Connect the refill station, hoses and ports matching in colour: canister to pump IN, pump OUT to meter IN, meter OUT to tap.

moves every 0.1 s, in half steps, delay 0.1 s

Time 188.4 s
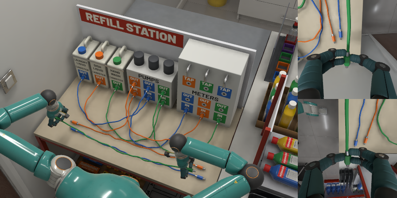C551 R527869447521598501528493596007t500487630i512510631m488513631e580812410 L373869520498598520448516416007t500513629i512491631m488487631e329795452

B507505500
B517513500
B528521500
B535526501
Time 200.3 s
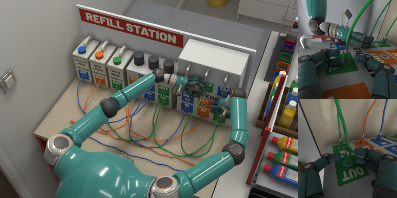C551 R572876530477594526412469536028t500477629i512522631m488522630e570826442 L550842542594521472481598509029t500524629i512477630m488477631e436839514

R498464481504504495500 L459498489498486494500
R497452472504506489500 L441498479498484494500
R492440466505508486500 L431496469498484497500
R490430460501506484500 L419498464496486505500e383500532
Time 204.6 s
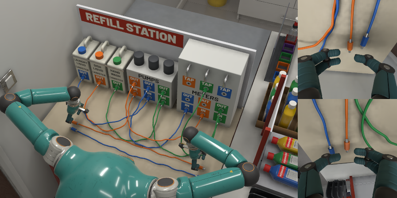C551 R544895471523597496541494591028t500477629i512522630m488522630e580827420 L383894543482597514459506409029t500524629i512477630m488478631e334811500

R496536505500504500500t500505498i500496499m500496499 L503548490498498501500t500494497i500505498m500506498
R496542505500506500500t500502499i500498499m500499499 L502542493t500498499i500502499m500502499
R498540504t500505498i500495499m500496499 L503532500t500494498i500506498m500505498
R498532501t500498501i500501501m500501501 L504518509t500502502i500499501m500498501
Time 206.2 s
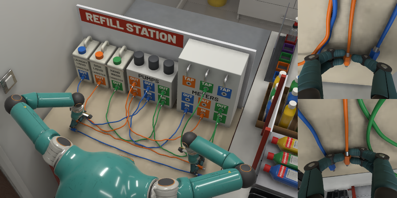C551 R543907472523597495544494590008t500486629i512510630m488513631e579834422 L385907544482597513460505408014t500518630i512490630m488484630e337818504

Ri500479485 Li500505500
Ri500478485 Lt500493497i500503499m500504499
Rt500525479m500476484 Lt500482490i500510494m500513494
Rt500526479 Lt500474482i500517488m500520488
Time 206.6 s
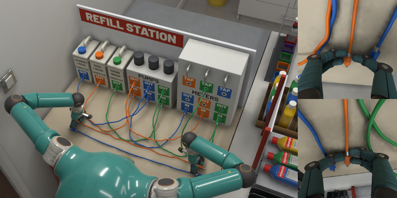C551 R543907472523597495544494590007t500487629i512510630m488513630e579834422 L385907544482597513460505408009t500516629i512492630m488486630e337818504

Lt500474480i500521485m500521486
Lt500475481m500522486
Li500522485
hold
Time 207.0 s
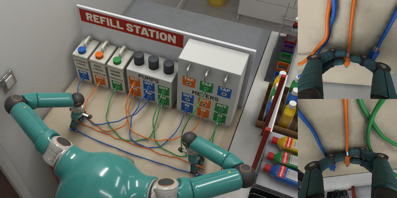C551 R543907472523597495544494590007t500487629i512509630m488513630e579834422 L385907544482597513460505408008t500514628i512491630m488486630e337818504

Lt500475480i500523484m500523485
hold
hold
hold
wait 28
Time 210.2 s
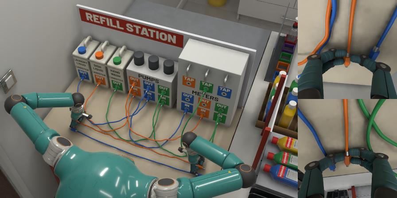C551 R543907472523597495544494590007t500487629i512509630m488513630e579834422 L385906544482597513460505408007t500514628i512492630m488486631e337818504

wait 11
R500494500 L498496501
R499484498 L499484498
R497462500499502498500 L500460497500500503500
R496438501497502500500e501464504 L503436498498500504500
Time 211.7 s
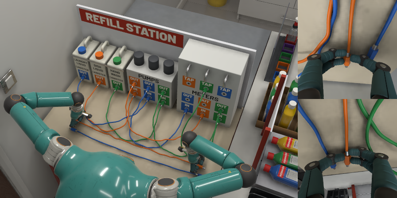C551 R543903472523597494544495589007t500487630i512509630m488513630e579832422 L385902544481597513460505408007t500514629i512491631m488486631e336816503

R494414502498500501500e502450503 L506412498495500504500
R494398505500496503500 L506396498494502502500
R492392503502486506500 L511394494497508500500
R494392505506478508500 L518394494499514496500
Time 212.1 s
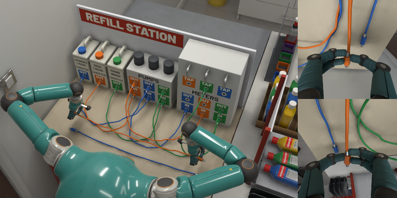C551 R541882473521598496540495591007t500487630i512509630m488513630e580821421 L386881543480597512457502410007t500514629i512491631m488486631e335809500

R495412506509470508500 L535412493500518490500e500470490
R495432514513464510500 L556430500502522486500e507482502
R499454518517460509500 L578448506504524482500e519494518
R501470522520458510500 L594464511505526476500
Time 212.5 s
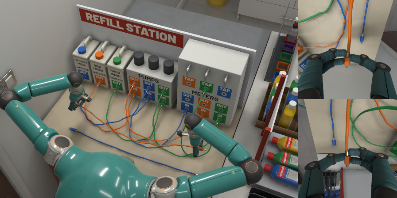C551 R540867476514599510516488598007t500487630i512509630m488513630e581813414 L398865543492598515444508417007t500514629i512491631m488486631e336804500

R501480522521456511500 L600472512508526471500
R503486520522454509500 L599476510513526467500
R503488520522454509500 L596476507514528466500
R503488520522454509500t500526477i500478484m500475484 L596478507513528465500t500474479i500524483m500524484
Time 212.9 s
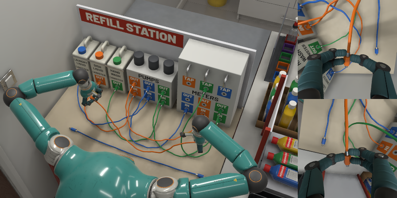C551 R540863481500596527485473595007t500487630i512509630m488513630e582811403 L420860545518596522433529432007t500513629i512491631m488486631e340806505

R504492522522454509500 L599478510513528467500
R501498522522454509500 L604478511513528470500
R500500520520456507500 L610478509509528473500
R498500517521458504500 L611480503509528476500e548522539
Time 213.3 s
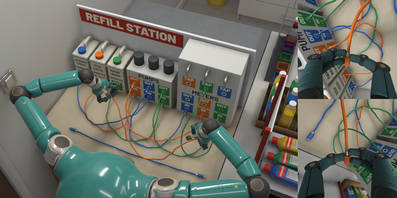C551 R540862485483590539457457580007t500487630i512509630m488513630e582810395 L443854547543587523429549450007t500513629i512491631m488486631e347811511

R494502515522458499500 L612482495509528476500e551518537
R491502514520460493500 L613484484509528476500e555526536
R493504518518462491500 L613486479507530477500e557532535
R502504529517464492500 L612484475509530476500
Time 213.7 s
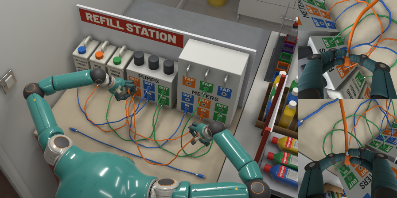C551 R538862489473585545435449556007t500487630i512509630m488513630e582811394 L468850544562576517430564469007t500513629i512491631m488486631e359816519

R520506545513468497500e503522530 L611482473509530476500
R537506565507470500500 L611480473509530476500
R547510588500476500500 L611480473508530474500
R547514605494482499500 L609480475508528474500
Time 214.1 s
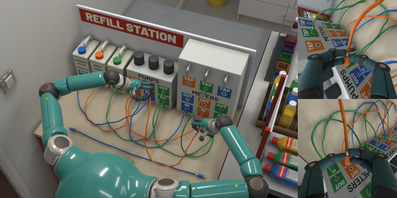C551 R545864503463582543424447538007t500487630i512509630m488513630e583819405 L492846538578563505438578489007t500513629i512491631m488486631e374824525

R534520610488488497500 L606482477509528476500e578530513
R517524605485492497500 L604484481509528476500e583530510
R503528583496494505500 L595490493507526480500
R495538556508496514500 L583500507505522481500
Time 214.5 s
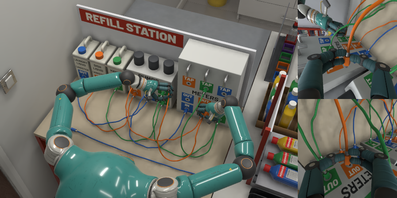C551 R550868523460585534422449535007t500487630i512509630m488513630e578826426 L512842534586550493450586503007t500513629i512491631m488486631e388828527

R493538533517498522500 L569502518505518484500
R492536519520500523500e498542491 L551510524504514489500
R490528513514502515500 L531508521504508492500
R487516510 L517504515502504496500
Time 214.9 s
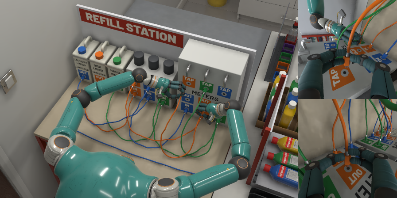C551 R548876530447573543431433527007t500487630i512509630m488513630e575836431 L527843538590541483461591512007t500513629i512491631m488486631e405837525

R491508504501500502500 L507504510
L502500503502500499500
hold
hold
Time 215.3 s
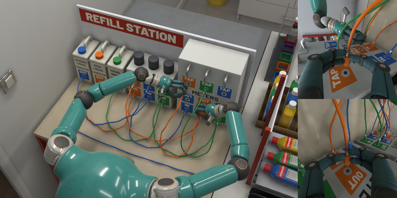C551 R546877531446572543431433527007t500487630i512509630m488513630e575837431 L528843539590540483462591513007t500513629i512491631m488486631e407838525

hold
hold
hold
R500500500 L498500501
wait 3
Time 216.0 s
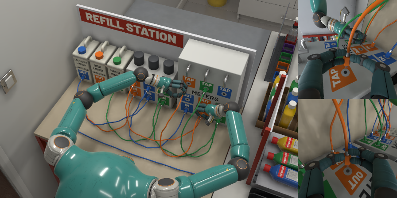C551 R546877531446572543431433527007t500487630i512509630m488513630e575837431 L527843539590540483462591513007t500513629i512491631m488486631e407838525

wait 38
R503500508 L503500508498504501500
R505500516 L505500516496508501500
R508498524498498501500 L508498524496508501500
R511498527 L511498527498506501500
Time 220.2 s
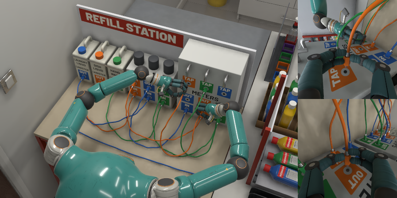C551 R547877533446572543431433527007t500487630i512509630m488513630e573837435 L528843542589540479462591513007t500513629i512491631m488486631e411838524

R509498526 L511498527500504500500
R510500523499500498500 L510500523
R508500517 L508500517
R505500514 L506500511
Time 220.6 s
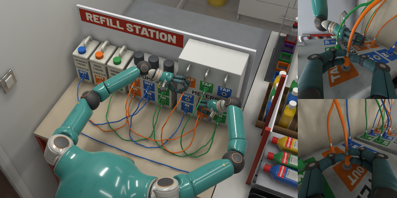C551 R549877538445573541431433527007t500487630i512509630m488512630e570837441 L530843547588540476462591514007t500513629i512491631m488487631e417836523

L504502509
hold
hold
R503500508
R506500511 L503500513
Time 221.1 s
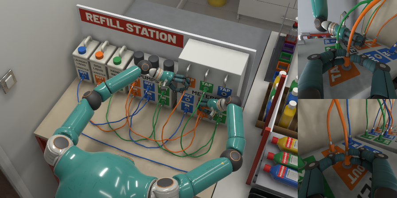C551 R550877539445573541431433527007t500487630i512509630m488512630e569837441 L531843547588541476462591514007t500513629i512491631m488487631e417836523

R507498515 L506502518
R509498518 L507502520
R510500520 L507502522
R511500521 L508502524
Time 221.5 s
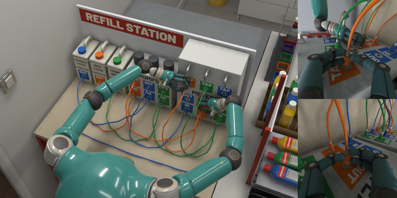C551 R550877539445573541431433527007t500487630i512509630m488512630e568837443 L531843548588541476462591514007t500513629i512491631m488487631e420835522

R510500520 L509502526
R509500518 L507502525
R510500523 L508502527
R511500524 L507502530
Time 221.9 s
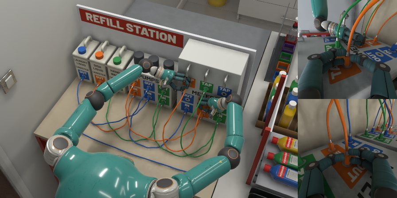C551 R550877540445573541431433527007t500487630i512509630m488512630e567837445 L532843549588541476462591514007t500513629i512491631m488487631e422834522

R512500526 L509504531
L508504534
R513500527
L510504536
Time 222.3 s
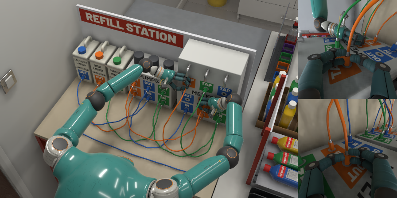C551 R550877540445573541431433527007t500487630i512509630m488512630e566836446 L532843549588541475462591514007t500513629i512491631m488487631e423834521

hold
hold
R509500516 L501504524
R506500505 L494504515
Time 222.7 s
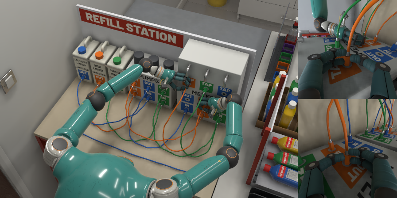C551 R550877540445573540431433527007t500487630i512509630m488512630e566836446 L532843549588541475462591514007t500513629i512491631m488487631e423834521

R505500504 L494504512
R505500504 L494504512
hold
hold
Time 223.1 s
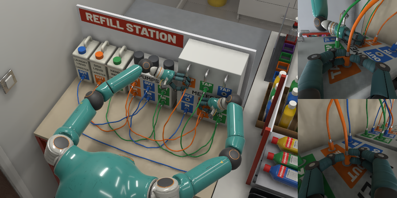C551 R550877540445573541431433527007t500487630i512509630m488512631e568837443 L532843549588540476462591514007t500513629i512491632m488487631e420835522

R503500500 L493504510t500473478i500525482m500525483
R502500499t500527478i500478485 L493504508t500474478m500524483
Rt500520484i500485490m500483489 L493504508t500481486i500517488m500518488
R503500500t500505495i500501497m500498496 Lt500497495i500500495m500503495
Rt500491499i500512500m500509499 L494504509t500509500i500488498m500493498
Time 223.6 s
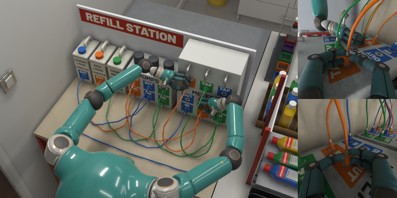C551 R550877540445573542431433527007t500487630i512509630m488513631e568837443 L532843549588540476462591514007t500513629i512491632m488486632e420836522

Rt500489500i500513500m500510500 L494502509t500512502i500487499m500491499
Rt500487501i500513501m500511501 Lt500513502i500487500m500491500
Rt500491502i500506501m500505501 Lt500506500i500489500m500495500
Rt500494501i500501500m500501500 Lt500501499i500497500m500499500
